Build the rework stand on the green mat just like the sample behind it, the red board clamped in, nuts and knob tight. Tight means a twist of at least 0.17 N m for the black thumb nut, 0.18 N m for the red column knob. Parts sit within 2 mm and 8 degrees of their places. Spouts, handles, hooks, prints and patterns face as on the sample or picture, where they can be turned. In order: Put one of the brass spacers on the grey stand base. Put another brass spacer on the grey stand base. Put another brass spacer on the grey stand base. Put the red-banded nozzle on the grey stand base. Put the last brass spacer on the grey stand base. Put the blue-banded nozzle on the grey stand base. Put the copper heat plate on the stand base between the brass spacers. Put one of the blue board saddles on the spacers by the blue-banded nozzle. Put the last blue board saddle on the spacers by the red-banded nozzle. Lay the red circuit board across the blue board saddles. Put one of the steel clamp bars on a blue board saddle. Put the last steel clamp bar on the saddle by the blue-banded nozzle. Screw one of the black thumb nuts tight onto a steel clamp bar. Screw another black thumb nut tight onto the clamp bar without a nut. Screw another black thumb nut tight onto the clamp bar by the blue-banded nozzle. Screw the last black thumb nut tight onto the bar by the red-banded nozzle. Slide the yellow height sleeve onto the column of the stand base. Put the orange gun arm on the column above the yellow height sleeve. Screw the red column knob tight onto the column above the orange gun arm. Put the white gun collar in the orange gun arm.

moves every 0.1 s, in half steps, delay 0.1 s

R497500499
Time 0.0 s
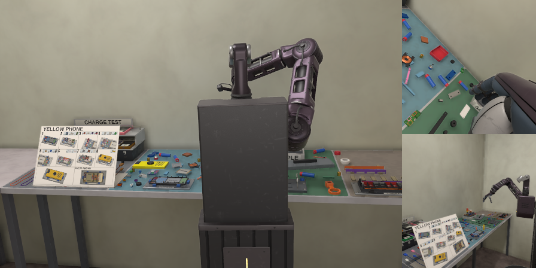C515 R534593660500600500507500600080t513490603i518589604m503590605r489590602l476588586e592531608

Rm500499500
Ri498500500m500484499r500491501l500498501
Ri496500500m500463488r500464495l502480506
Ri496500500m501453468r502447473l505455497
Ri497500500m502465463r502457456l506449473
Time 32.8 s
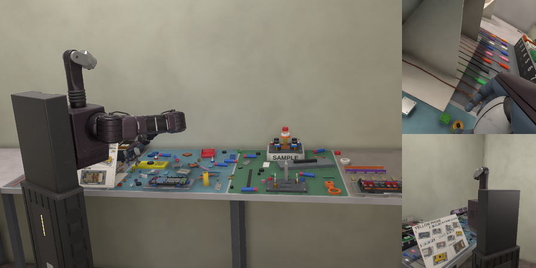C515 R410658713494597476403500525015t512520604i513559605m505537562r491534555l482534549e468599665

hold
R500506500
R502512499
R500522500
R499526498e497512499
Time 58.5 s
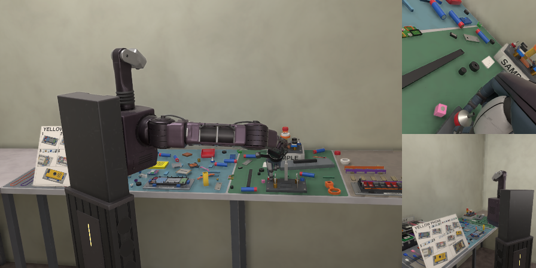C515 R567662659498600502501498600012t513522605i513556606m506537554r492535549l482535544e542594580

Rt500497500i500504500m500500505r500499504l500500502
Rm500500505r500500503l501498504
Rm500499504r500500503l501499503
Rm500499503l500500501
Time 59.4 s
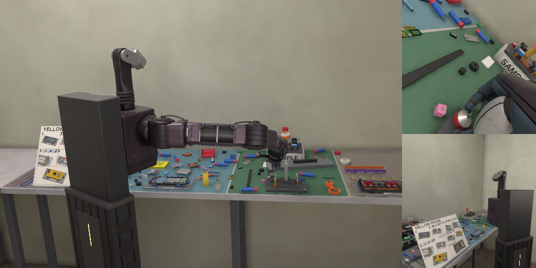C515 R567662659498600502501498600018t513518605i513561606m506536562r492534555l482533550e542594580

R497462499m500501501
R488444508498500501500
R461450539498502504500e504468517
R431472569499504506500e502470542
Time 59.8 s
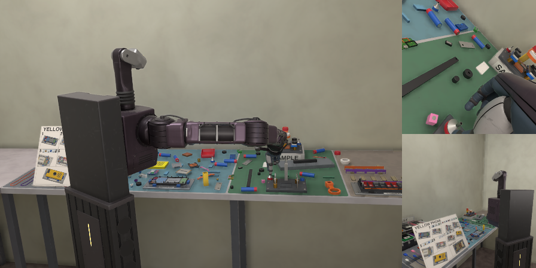C515 R564653662496600501501499600019t513518605i513561606m506537563r492534555l482533550e542589581

R415488588500504507500e502476559
R410498591500502507500e500484573
R408500592500502507500e495486581
R410500591500504507500e490488587
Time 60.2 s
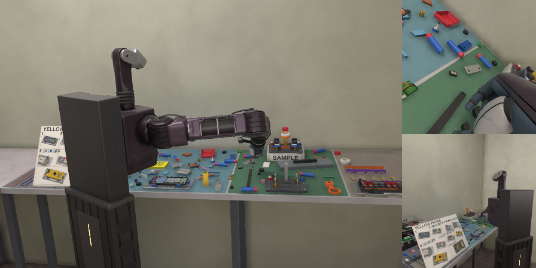C515 R545652681491600501503500600019t513518605i513561606m506537563r492534555l482533550e542585596

R410500591502504506500e483486592
R408502592502504506500e476488592
R408500592500504507500e470496594
R410500591500504507500e463500594
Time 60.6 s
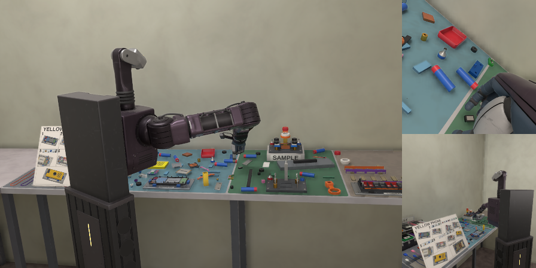C515 R526652700486599501506500600019t513518605i513561606m506537563r492534555l482533550e537583615

R410500591503504508500e456502591
R410502591503502508500e449510591
R410502591502502506500e441512587
R410502591502504506500
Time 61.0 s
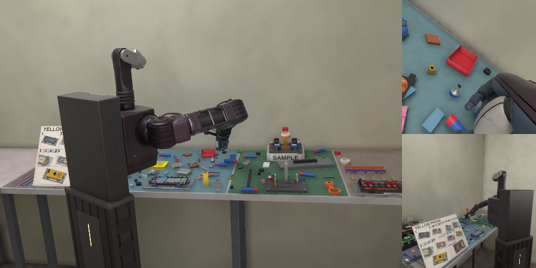C515 R507653720481598502508500600019t513518605i513561606m506537563r492534555l482533550e525584635

R413502589502504506500
R422508581502504506500
R444522556501502504500
R469532529
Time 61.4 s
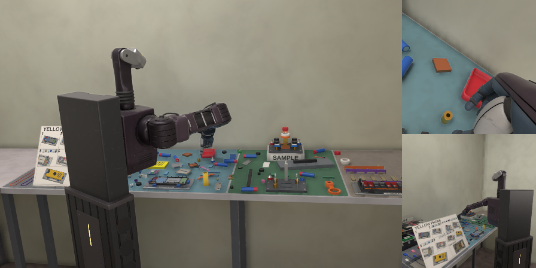C515 R491655736477597502510500599019t513518605i513561606m506537563r492534555l482533550e511591649

R490522510
hold
R500500500
hold
hold
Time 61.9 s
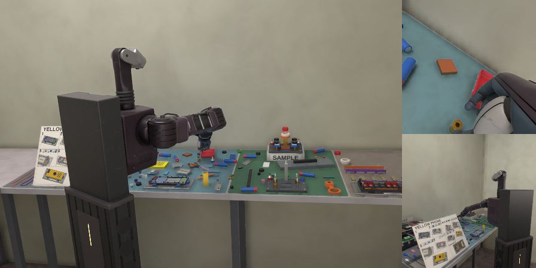C515 R490658737476597503510500599019t513518605i513561606m506537563r492534555l482533550e509594650

hold
R499498498
hold
R499498498
hold
R499500498
hold
Rt500501500i500498500
R497502499t500504499i500495499
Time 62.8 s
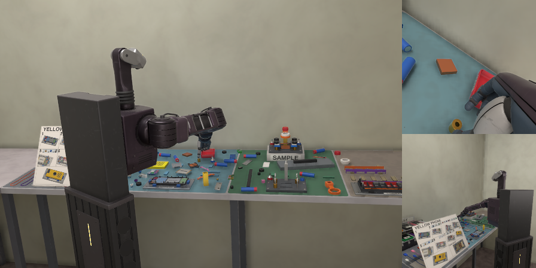C515 R490658737477597503510500599018t513518605i513560606m506537563r492534555l482533550e509594650

R496508498501500502500t501509499i501491498m500500498r500500498l501500498
R496518498t500501500i499500500m499500500r499500500l501500500
R499526498r500500501
R497524499i499504501r500500501l500500501e492514506
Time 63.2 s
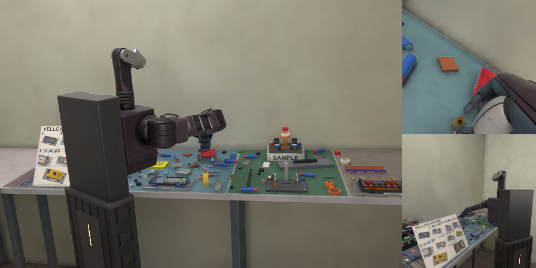C515 R490662737476597503510500599013t513521604i513557605m505537562r491534555l482533550e509597650

R497516499e493504505
R499508498
hold
hold
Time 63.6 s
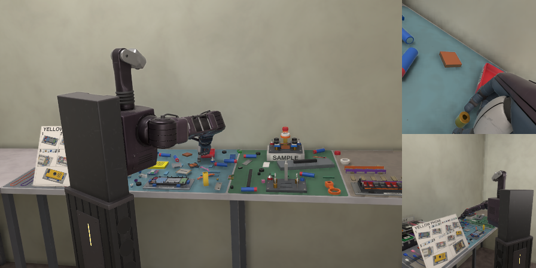C515 R490664737476597503510499599015t513520604i513558606m505537563r492534555l482533550e508598650

Rt500501500i500498500
Rt500505500i500494500
hold
Rt500504500i501494500
Rt500504500
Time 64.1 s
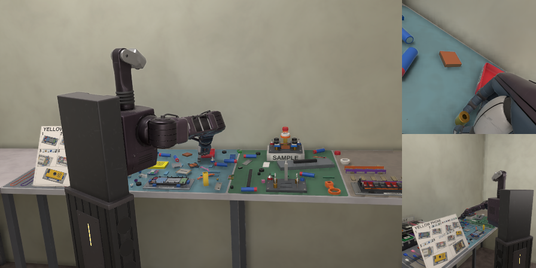C515 R490664737476597503510499599008t513525604i513553606m505537562r492534555l482533550e508598650

Rt499500500i500497499
Rt500505499i500493498m500500499r500500499l500500499
Rt501509497i502489496m501500497r500500497l500500498
Rt501512496i502489496l501500498
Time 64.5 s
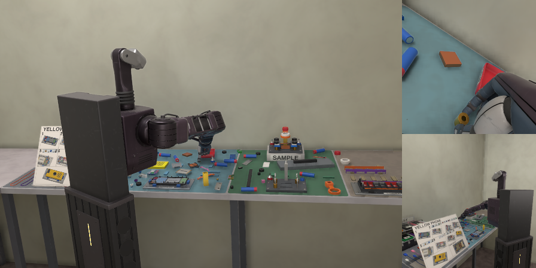C515 R490664737476597503510500599005t513526604i513549605m505537561r492534554l482533549e508598650

Rm500500497l501501498
Rm500500497r500500498l501501498
Rr500500498
Rm500500497r500500498l500500498
hold
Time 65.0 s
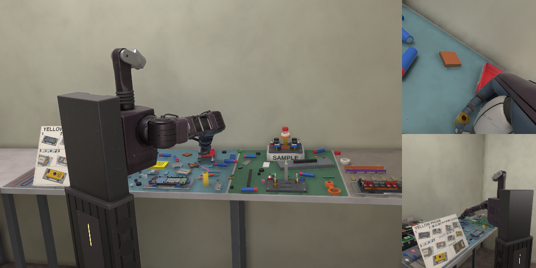C515 R490664737476597503510499599004t512527604i514549605m505537557r492534551l483533546e508598650

R497478499500502500500t502511497m500500498r500500498l500500498
R499448498m500500498r500500498
R517438471499502498500
R541450433499504498500t501511497m500500498r500501498l500501499
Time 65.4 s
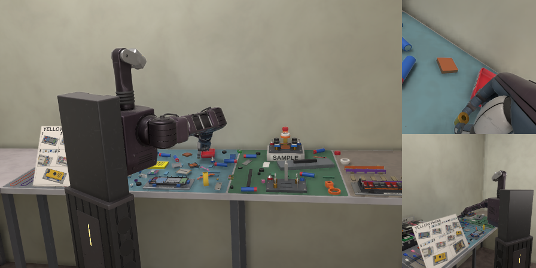C515 R491656735476597503512500599004t513527604i514549605m505537554r492534549l482533544e512591648

R558468404498506501500e584450420
R565480394499506503500
R564488392500506500500
R564492392500506500500
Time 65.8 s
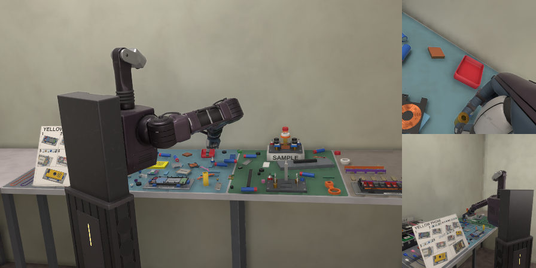C515 R505651714476597505516499599004t513527604i514549605m506537553r492535548l482534543e529582630

R566494391498504501500t501510497i501490497m500501499r499501499l500501499
R567494393498504501500e544486394
R570494393497506499500e534484394
R572492400498506501500t501509497i502491497r500501500e528498389
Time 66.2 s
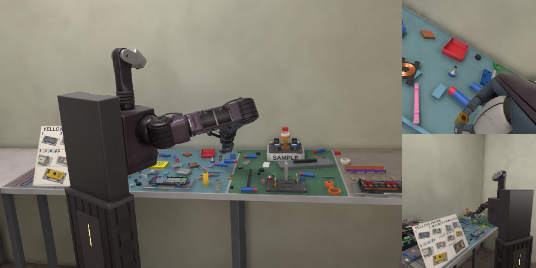C515 R520650692476597505520500598004t513527604i513549605m506538552r491535547l482535543e539578608

R576492402498504501500t500508498i501492498e523516385
R581492403498504501500t500506498i501493498m500500501e513518389
R584492408497506499500i501494498m500499501r500500501l500499501e504516400
R588492413499506498500t501505499m500499502e497514407
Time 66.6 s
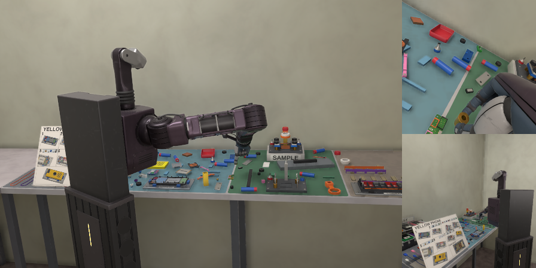C515 R537648672476597506524500597005t513526604i513549606m506538553r491536547l482535543e542582585

R589492417500506500500t501504499i501496498m500499502r500499502l501499502e493518420
R592492419500506500500t501505499i500495498m500500502e492518435
R597492423497506499500t501507498i501494498
R600492426497504499500t501510497i501491497m500501500r500501499
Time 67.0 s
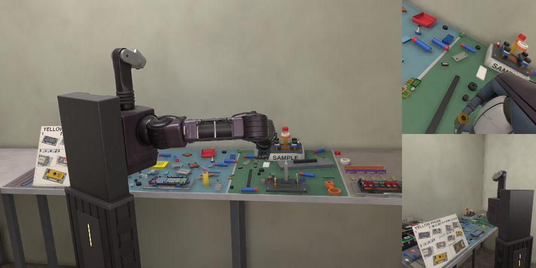C515 R558646655476597507529500596005t513526604i513550605m506537555r492535549l482534545e540585570

R599492429500504500500t501511497i502490497m500500499l500501499
R601490428500506500500t501511497i502489497m500500498r500501498
R598492430499506498500
R595494434499506498500i501489496l500500499
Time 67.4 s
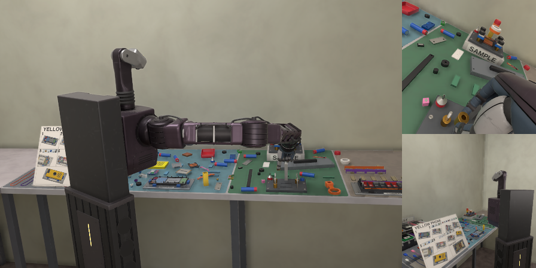C515 R579645640475597508533501595004t513527604i514550606m506537553r492536548l482535544e540589567

R574508449t501508498i501491497e507510527
R543526470499502498500t500506498i500493497
R520526486t500505499i500495498
R505512497499502498500t500505499m500500501r500500501l500500501
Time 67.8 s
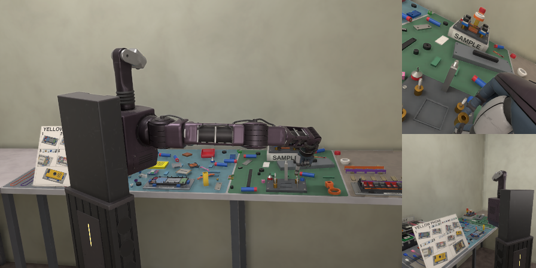C515 R591649633476597508534501594005t513526604i513549605m506537553r492536547l482535543e541591572

Rt501506498m500500502
Rt501508498i501493498m500500501
hold
Rt501509498i502491498m500500499
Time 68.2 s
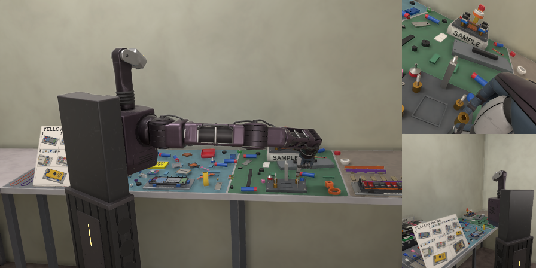C515 R591649633476597508535501594004t513527604i513550605m506537554r492536548l481535544e541591572

Ri502491497r500500499l501500499
Rt500507498i501491497
R496498501t500505499i500493498
Rt500504499i500496499m500500501r500500501l500500501
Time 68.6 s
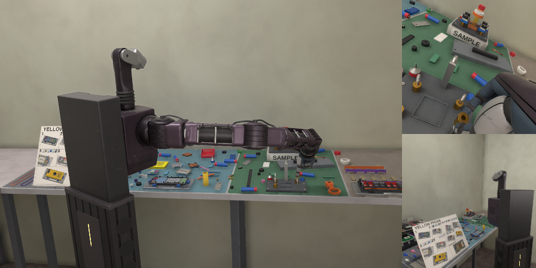C515 R591649633476597508535501594004t513526604i513549605m506537554r492536547l482535543e541591572

Rt500503499i500497499m500500502r500499502l500499502
Rt500503499i500498499m500500503r500499503l500499503
Rt500502499m500499504r500499503
R498500501507500503500r500499503l500499502
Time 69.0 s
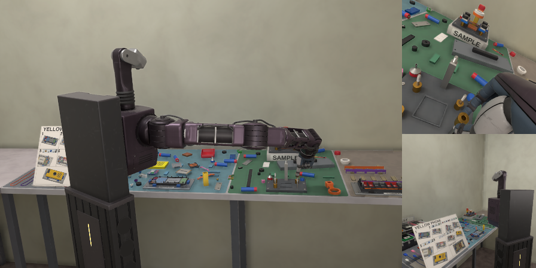C515 R591649633476597508535501594005t513526604i513550605m506537557r492535550l482534546e541591572

R500504500509500503500t501505499i501494499
R500506500507500503500t501509498i501491498m500501499r500500499l501500500
R498506501t501510497i502490496m500500498r500500498l501501498
R496508501t501508498i502492497m500500497
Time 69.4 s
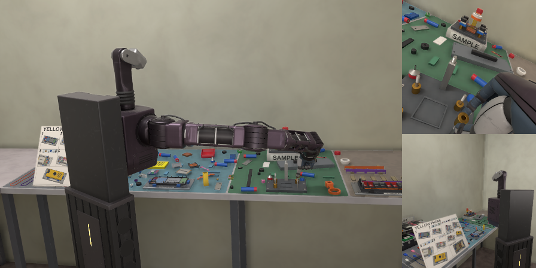C515 R591650633474596512535497594004t513526604i513549606m506537557r492534551l482534546e541593573

R496512501t500506499i501494498r500500498
R497522499t500505499i500495499m500501499r500501499l500500499
R498532501t500507498i500494498
R498538501t501505498i501495498
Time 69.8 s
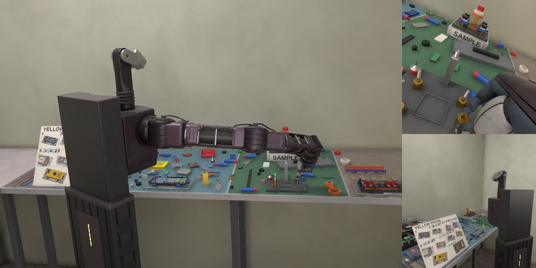C515 R591655633474596512535497594005t513526604i513550606m506537555r492535549l482534544e541596574

R496536501t501504499i501496499m500500501l500500501
R497526499t501503499i501497499m499499502r500500501
R497514499t501507498i501493498
Rm500500499r499500500
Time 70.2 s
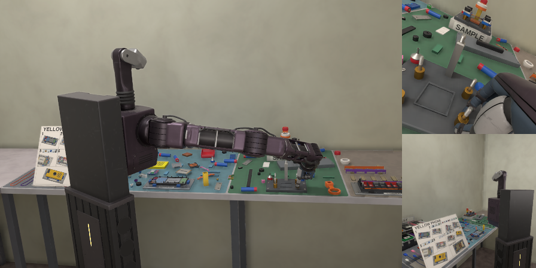C515 R591661633474596512535497594004t513526604i514550605m505537557r492535550l482534545e541599576

Ri501492497r499500499l500500499
Rt500507498r500501498
Rm500501498l500501499
Rt500506499i500495499m500500499r500500499
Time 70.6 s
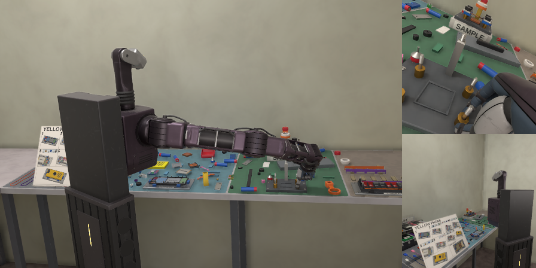C515 R591661633474596512535497594004t513526604i514549605m506537555r492536549l482534544e541599576

Rt500502500i500499500m500500501r500499501l500500501
Rt500499500i500501500l500499501
Rt500496500i500503500m500500501
Rt501494500i500506500
